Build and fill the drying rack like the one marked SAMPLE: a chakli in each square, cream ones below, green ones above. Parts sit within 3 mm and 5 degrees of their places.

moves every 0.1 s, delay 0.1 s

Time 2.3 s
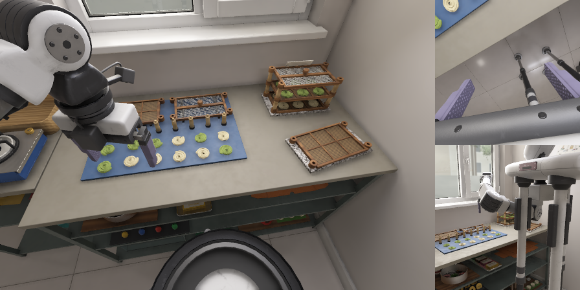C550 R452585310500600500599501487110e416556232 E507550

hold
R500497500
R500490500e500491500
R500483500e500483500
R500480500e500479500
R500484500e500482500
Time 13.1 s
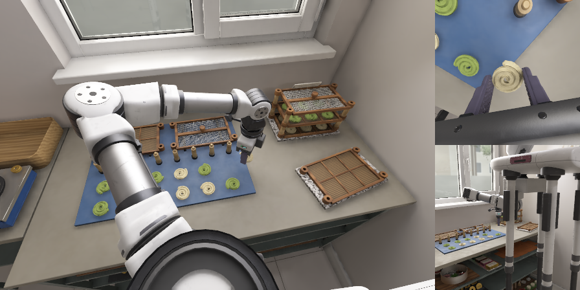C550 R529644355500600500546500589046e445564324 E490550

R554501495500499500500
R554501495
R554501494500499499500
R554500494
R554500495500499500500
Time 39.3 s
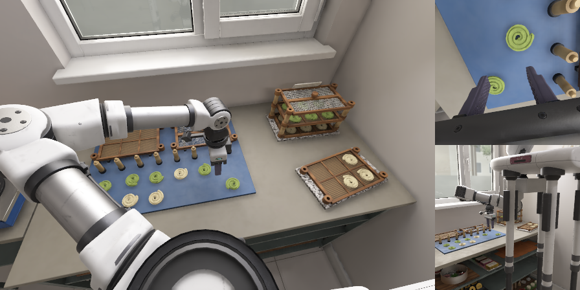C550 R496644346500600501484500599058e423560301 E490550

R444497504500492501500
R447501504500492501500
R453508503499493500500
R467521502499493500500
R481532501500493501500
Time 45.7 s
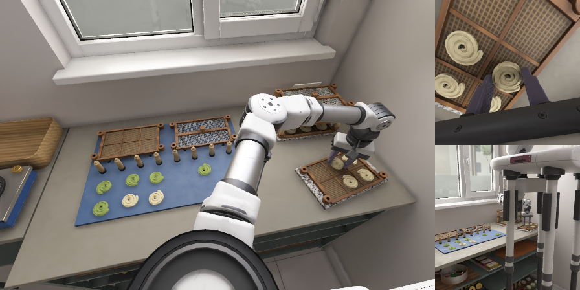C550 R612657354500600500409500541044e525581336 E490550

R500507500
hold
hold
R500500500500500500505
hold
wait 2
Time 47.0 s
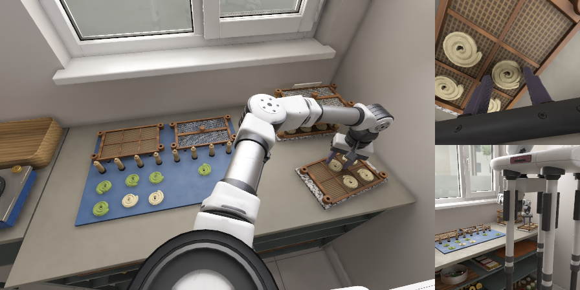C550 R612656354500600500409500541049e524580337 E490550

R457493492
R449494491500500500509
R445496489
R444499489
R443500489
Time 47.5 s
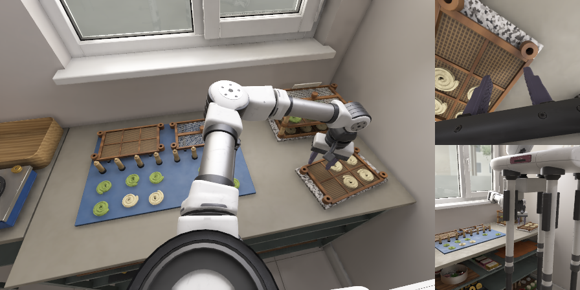C550 R590652350500600501409500541056e500574341 E490550

R443500489
R444500489
R444501489499500500500
R444502489
R444501489
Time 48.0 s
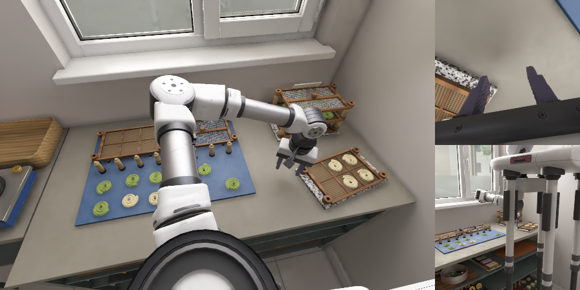C550 R559652345500600501409500541058e471570337 E490550

R444501489e450495476
R444501490e450497472
R445501490
R445501489
R444501489
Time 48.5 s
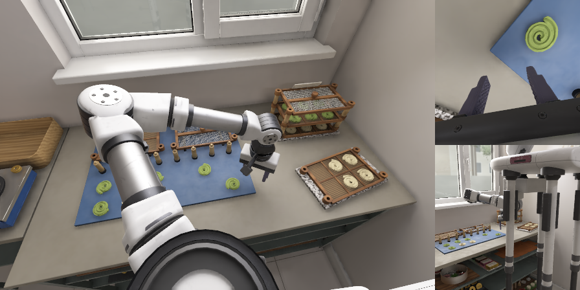C550 R529652340501600500409500541058e443567323 E490550

R444501489
R445501490
R445501490
R444501489
R444501489
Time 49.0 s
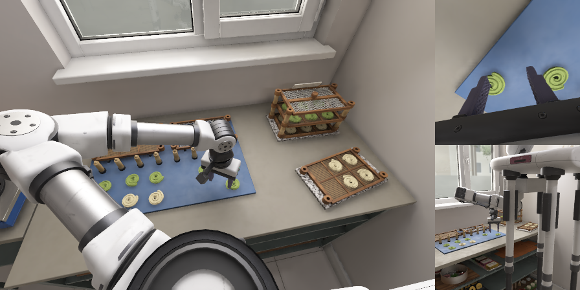C550 R499653334500600500409500541058e421562299 E490550

R445501490
R445502490
R444501490
R445501490
R448504490
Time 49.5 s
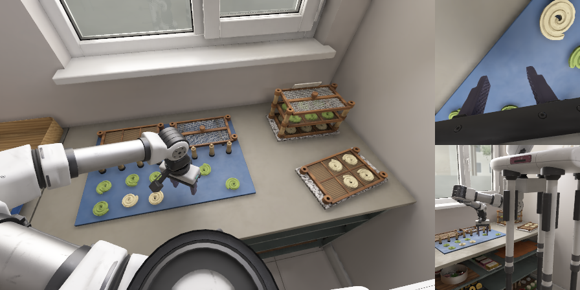C550 R469653329500600500409500541058e410558270 E490550

R452507491
R464509493
R478509496
R490507498
R497503500
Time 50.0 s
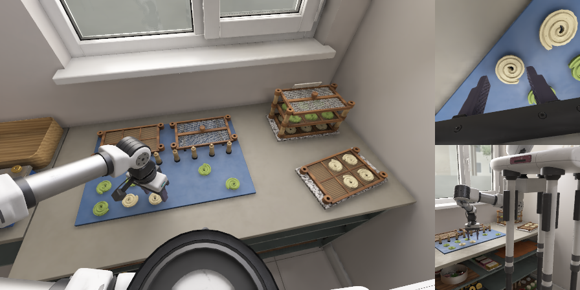C550 R448657325500600500409500541058e408558253 E490550

hold
hold
R500503500
R500507500
R500508501
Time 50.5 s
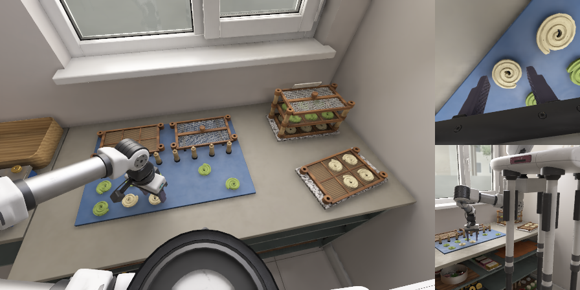C550 R447659325500600500409500541058e408559253 E490550

R500507501
R500504500
hold
hold
R500500500500500500485
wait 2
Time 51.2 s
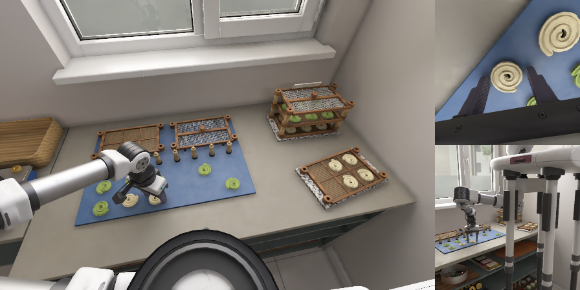C550 R447661325500600500409500541058e407561254 E490550

hold
hold
hold
hold
hold
R501491500
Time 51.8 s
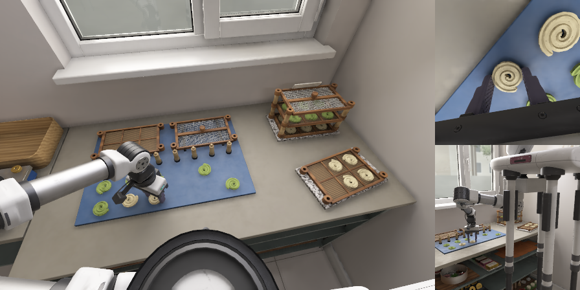C550 R447661325500600500409500541045e407561254 E490550

R504483500
R516485501
R529492501
R542496502e501503524
R551496502
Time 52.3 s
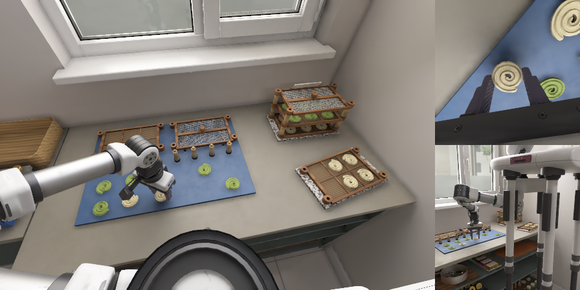C550 R455655325500600500409500541045e408557257 E490550

R556497503
R556498503
R556498503
R556498502
R556498503
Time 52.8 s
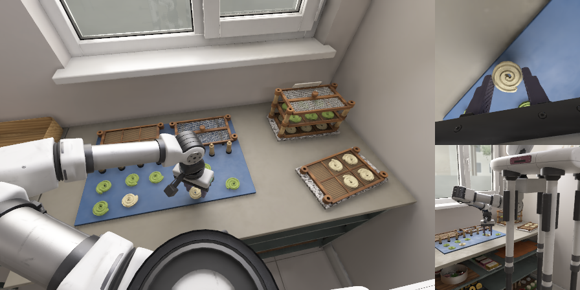C550 R485654327500600500409500541045e413560280 E490550

R556498503
R556498503
R555498502
R555498503
R556498503
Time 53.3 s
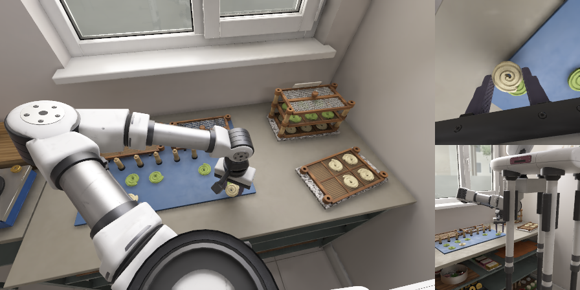C550 R515653328500600500409500541045e428564309 E490550

R556498503
R556498502
R556498502
R556498503
R556498503
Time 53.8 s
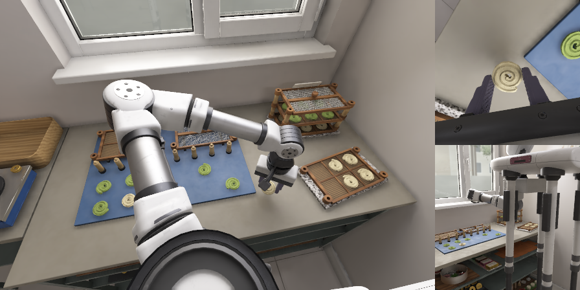C550 R545651329500600500409500541045e455568330 E490550

R556498503
R555498503
R555498503
R556498503
R556499503
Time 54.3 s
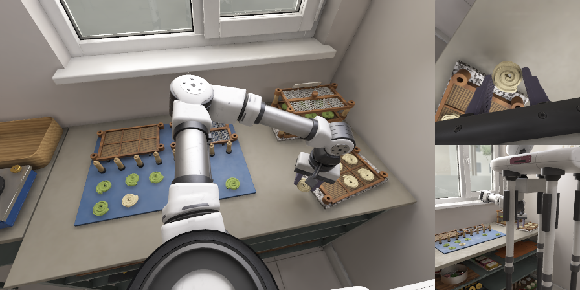C550 R575650330500600500409500541045e484571340 E490550

R553500503
R548502502
R537504502
R524505502
R511503501
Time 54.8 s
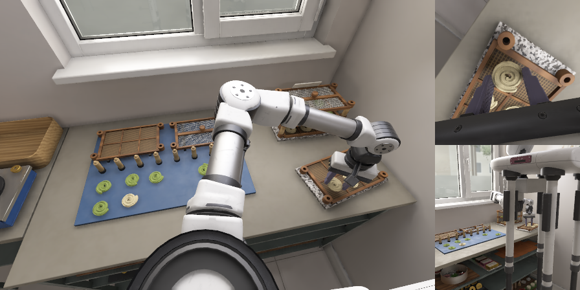C550 R600651330500600500409500541045e510575340 E490550

hold
hold
hold
R501508501
R501516501
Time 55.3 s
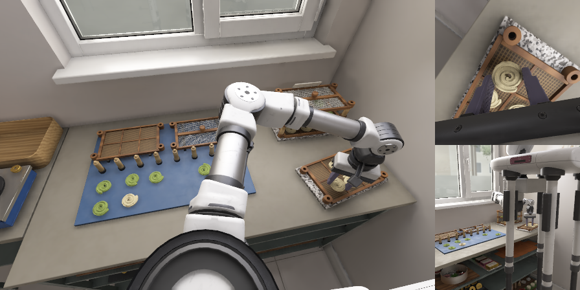C550 R602652331500600500409500541045e512575339 E490550

R500518500
R500514499
hold
R500502500
hold
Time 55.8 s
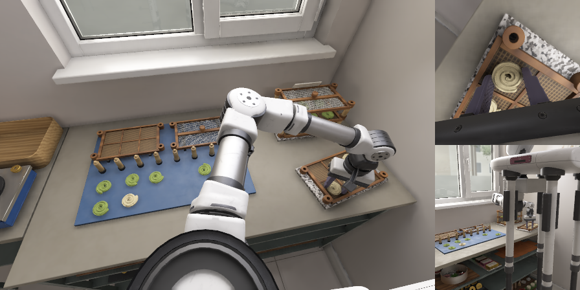C550 R602659331500600500409500541045e513579339 E490550

hold
R500501500500500500505
hold
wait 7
R499490500
R497480500500502500500e494494501
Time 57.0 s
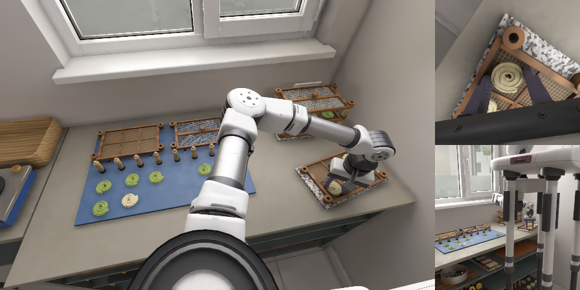C550 R602659331500600500409500541050e513579339 E490550

R488480500500504500500e487491502
R476486499500505500500e477490503
R461490498500507500500e464490503
R450493497500509500508e453491502
R445496497500509500500e446494500
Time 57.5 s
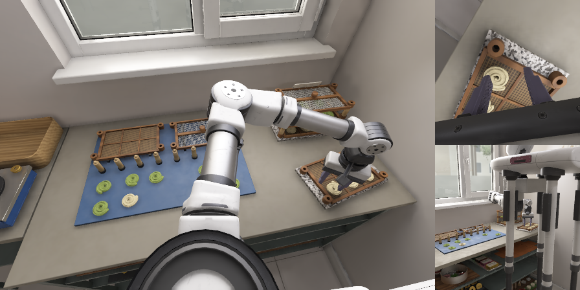C550 R592650330500600500412500548050e503574341 E490550

R444498497500509500500e447492496
R444501496499509501500e446495493
R443502496499509501500e446494488
R443501497500509500500e446495484
R443501497500509500500
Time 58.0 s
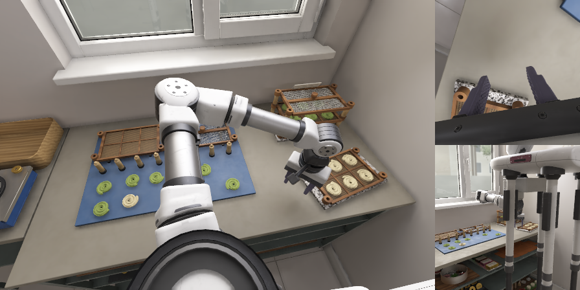C550 R562650329501600500422500562058e473571338 E490550

R444500497500509500500
R444502496499509501500
R444501497500509501500
R444502497500509500500
R444502497500509500500
